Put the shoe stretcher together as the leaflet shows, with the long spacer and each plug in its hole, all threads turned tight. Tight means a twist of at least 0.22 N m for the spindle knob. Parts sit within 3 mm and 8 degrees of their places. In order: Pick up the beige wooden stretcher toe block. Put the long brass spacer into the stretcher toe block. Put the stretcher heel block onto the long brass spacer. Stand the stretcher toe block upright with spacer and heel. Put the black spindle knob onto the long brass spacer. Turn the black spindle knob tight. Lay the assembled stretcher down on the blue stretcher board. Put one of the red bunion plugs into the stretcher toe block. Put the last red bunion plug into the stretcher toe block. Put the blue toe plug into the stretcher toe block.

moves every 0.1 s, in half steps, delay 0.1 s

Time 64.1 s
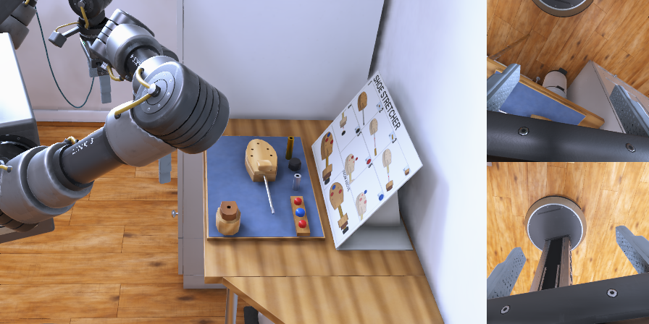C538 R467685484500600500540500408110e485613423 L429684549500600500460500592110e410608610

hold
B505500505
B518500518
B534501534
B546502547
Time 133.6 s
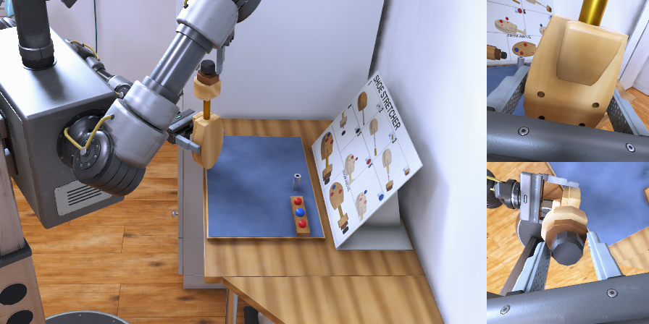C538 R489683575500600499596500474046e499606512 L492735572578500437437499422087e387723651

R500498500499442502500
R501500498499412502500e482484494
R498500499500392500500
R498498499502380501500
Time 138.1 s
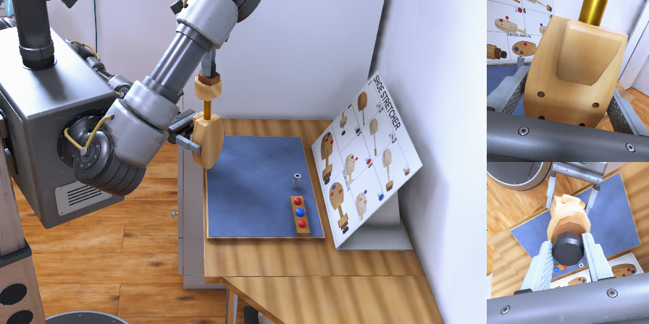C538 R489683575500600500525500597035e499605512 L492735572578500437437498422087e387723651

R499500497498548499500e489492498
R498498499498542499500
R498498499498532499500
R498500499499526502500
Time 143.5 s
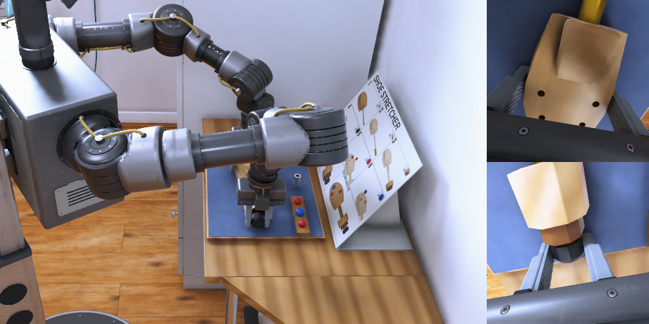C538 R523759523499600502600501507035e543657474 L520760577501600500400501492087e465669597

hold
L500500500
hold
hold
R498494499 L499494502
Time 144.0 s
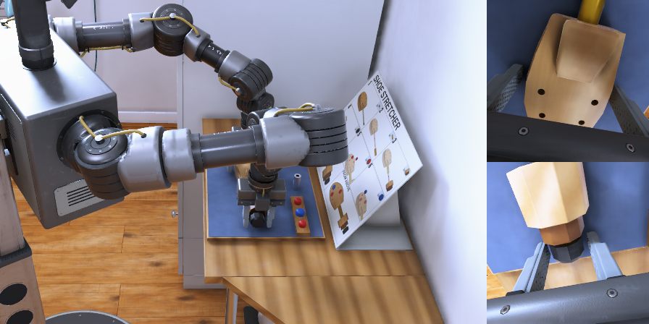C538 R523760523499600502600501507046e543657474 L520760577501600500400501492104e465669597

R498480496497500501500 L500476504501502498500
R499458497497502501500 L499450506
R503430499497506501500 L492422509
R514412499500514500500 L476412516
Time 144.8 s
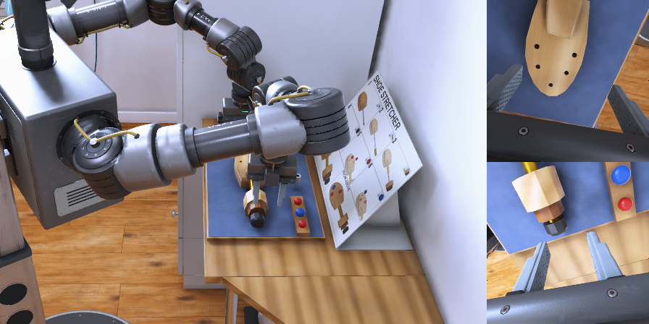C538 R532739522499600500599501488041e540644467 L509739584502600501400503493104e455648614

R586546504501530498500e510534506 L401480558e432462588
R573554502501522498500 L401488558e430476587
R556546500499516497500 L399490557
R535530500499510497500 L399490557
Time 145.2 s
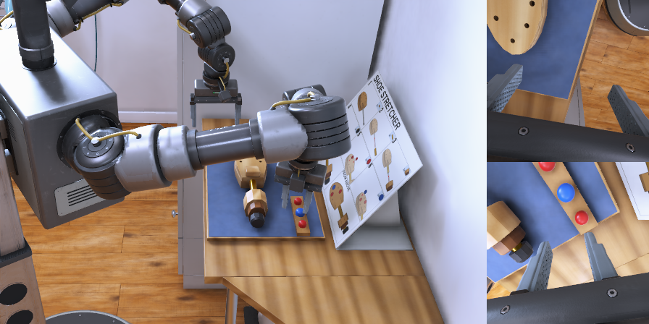C538 R548747523499600500595501469040e542651469 L489734596502600501400503493104e440642632

R513514501 L403492554
L415492550
L434494537
L457498526
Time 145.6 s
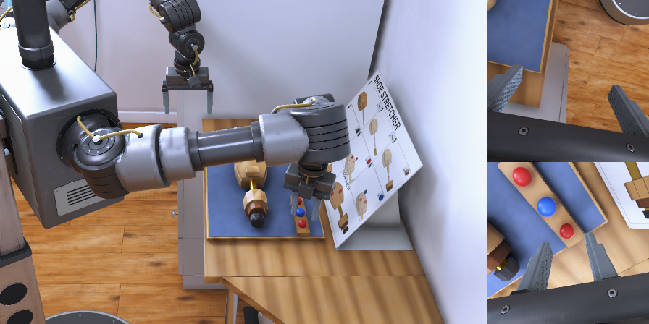C538 R551750523500600500594500466040e542652469 L473733605503600501400503493104e429640642

L479500511
hold
L500498500
hold
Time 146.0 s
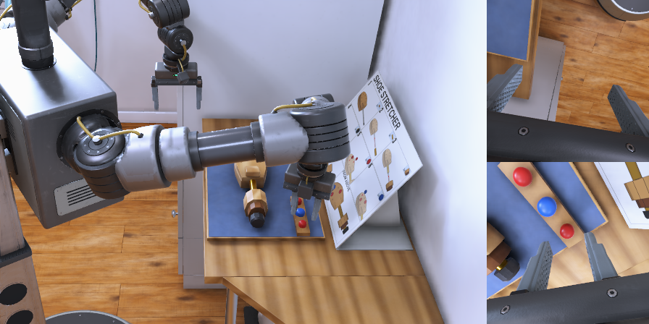C538 R551750523500600500594500466040e542652469 L467733608502600501400502493104e424640646

hold
hold
R502500501
hold
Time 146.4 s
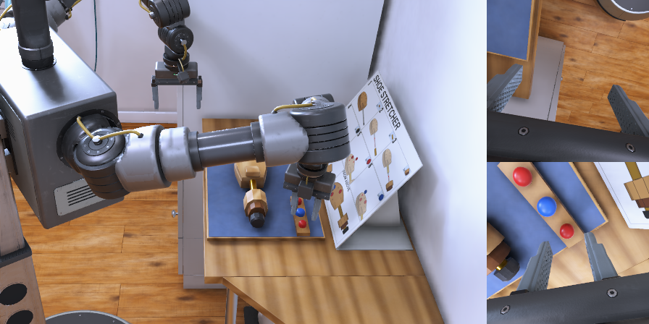C538 R551750523500600500594500466040e542652469 L467732608502600501400502493104e424640646

hold
R499500502
hold
hold
R498520499
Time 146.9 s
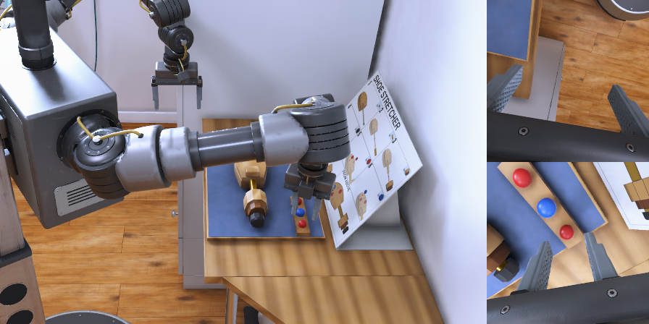C538 R551750523500600500594500466040e542652470 L467732608502600501400502493104e424640646

R498540499
R498546499
R499536502
R499520502
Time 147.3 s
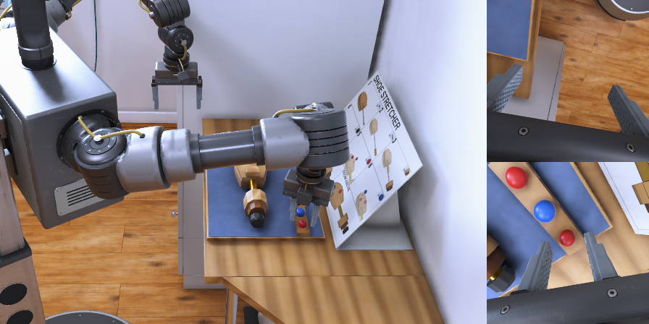C538 R551756523500600500594500466040e543656471 L467732608502600501400502493104e424640646

hold
hold
R500498500500502500460
R500500500
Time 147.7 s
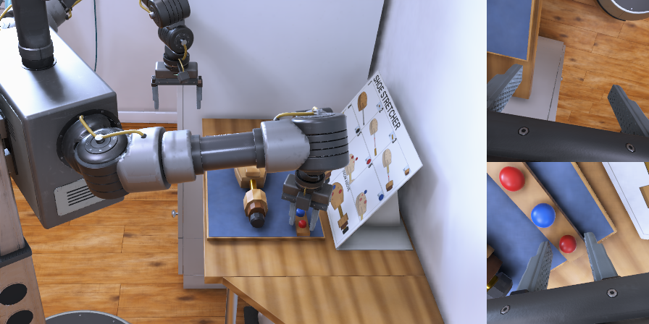C538 R551759523500600500594500466040e543658471 L467732608502600501400502493104e424640646

hold
hold
hold
hold
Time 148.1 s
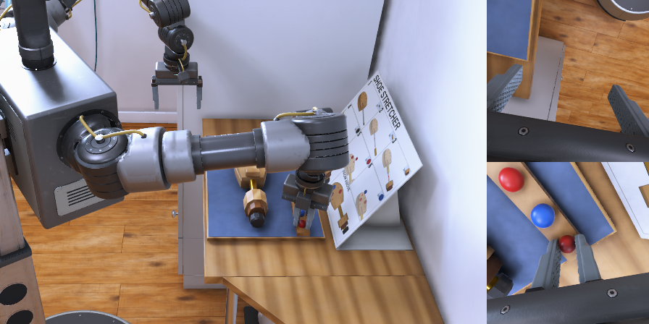C538 R551759523500600500594500465019e543658471 L467732608502600501400502493104e424640646

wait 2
R498478503500498500500
R494456510
R480448534502492501500e491462523
R462454561500488500500
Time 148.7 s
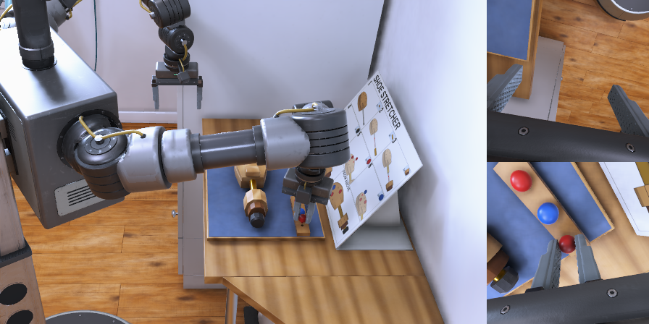C538 R550754525500600500594500466019e543656471 L467732608502600501400502493104e424640646

R448456583500484500500
R442456594500482500500
R440460597499480502500
R439468599500480500500e469476596
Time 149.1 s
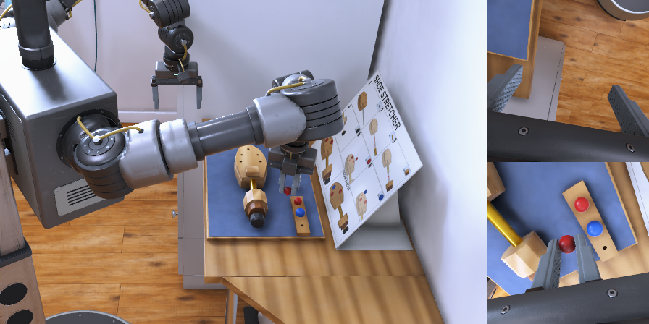C538 R540745541500600500597500478019e540649483 L467732608502600501400502493104e424640646

R437478602500480500500e464484600
R439490603500480500500e460494599
R438502605500480500500e456504597
R437512602502480501500e451512599
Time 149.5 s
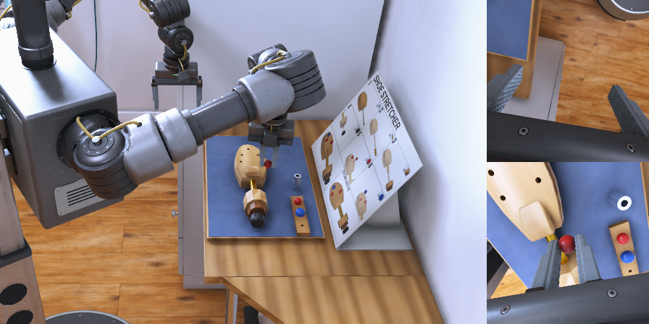C538 R528741562500600500600500491019e533646503 L467732608502600501400502493104e424640646

R439518599502480501500
R444522590500482500500
R456518574501486498500
R467514552501490498500
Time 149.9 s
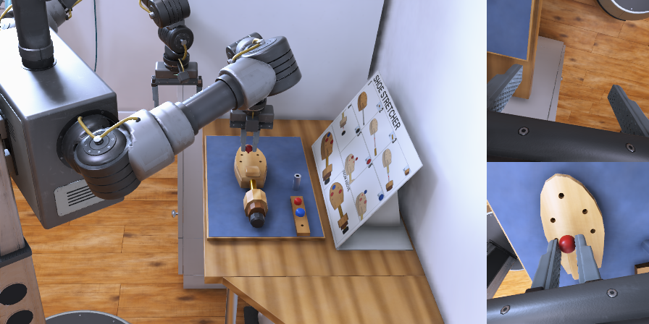C538 R516745581500600500600500504019e522650523 L467732608502600501400502493104e424640646

R484508528
hold
R501500498502500501500
hold
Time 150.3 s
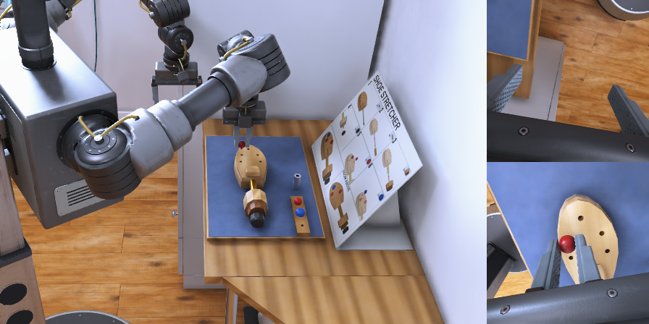C538 R513746586500600500600500508019e517652529 L467732608502600501400502493104e424640646

hold
R500502493
R502506485
R502512485
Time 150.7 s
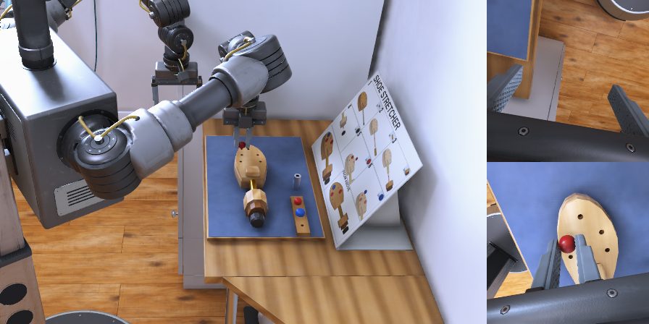C538 R513747585500600501600500508019e519652528 L467732608502600501400502493104e424640646

R503514490
R502512497
R500508500
R499506502
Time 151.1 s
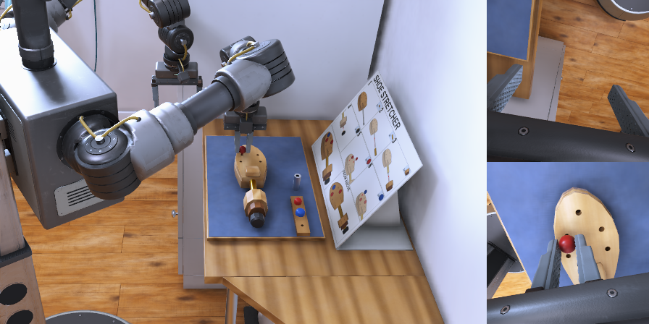C538 R513749584500600501600500508019e520654527 L467732608502600501400502493104e424640646

R500506500
R501508498
R500508500
hold
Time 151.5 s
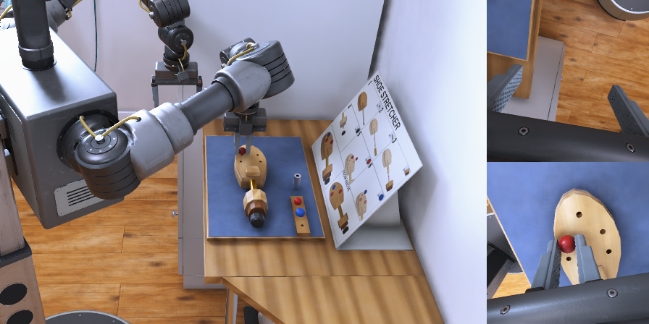C538 R513750584500600501600500508019e520655527 L467732608502600501400502493104e424640646

hold
R499500497
hold
hold
